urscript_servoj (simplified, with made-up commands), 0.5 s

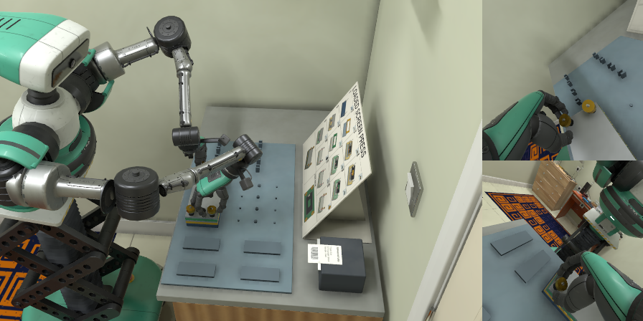R joints 100 8 -103 62 120 -108 -140, 480 -36 75, -1 0 -100, -97 -25 1, 30, tips 15 25 124, 24 69 126, 7 70 126, -10 40 66, -22 39 59. L joints 119 27 -121 113 95 -101 174, 416 149 76, -1 0 -100, 7 -100 0, 30, tips 15 -24 124, 24 -70 126, 6 -69 125, -10 -40 66, -22 -39 60. Torso joints 219. Base. Camera 681 -966 1080, -9 75 -66, 99 10 -2
right: servoj([1.7379, 0.1482, -1.7897, 1.0806, 2.0905, -1.8918, -2.4411])
right: rq_move(175)
right: set_thumb([0.015, 0.025, 0.124])
right: set_index([0.024, 0.069, 0.126])
right: set_middle([0.007, 0.070, 0.126])
right: set_ring([-0.010, 0.040, 0.066])
right: set_little([-0.022, 0.039, 0.059])
left: servoj([2.0778, 0.4683, -2.1062, 1.9802, 1.6638, -1.7579, 3.0370])
left: rq_move(175)
left: set_thumb([0.015, -0.024, 0.124])
left: set_index([0.024, -0.070, 0.126])
left: set_middle([0.006, -0.069, 0.125])
left: set_ring([-0.010, -0.040, 0.066])
left: set_little([-0.022, -0.039, 0.060])
set_torso([0.219])
set_base([0.000, 0.000, 0.0000])

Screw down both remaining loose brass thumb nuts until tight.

right: servoj([1.7476, 0.1330, -1.8024, 1.0928, 2.0524, -1.9115, -2.5285])
right: rq_move(176)
right: set_thumb([0.015, 0.024, 0.124])
right: set_index([0.024, 0.068, 0.126])
right: set_middle([0.007, 0.069, 0.126])
right: set_ring([-0.010, 0.041, 0.066])
left: servoj([2.3199, 0.2913, -2.3634, 1.9360, 1.9279, -1.5183, 3.0382])
left: rq_move(176)
left: set_index([0.024, -0.069, 0.126])
left: set_little([-0.021, -0.039, 0.059])
set_base([0.000, 0.000, 0.0001])
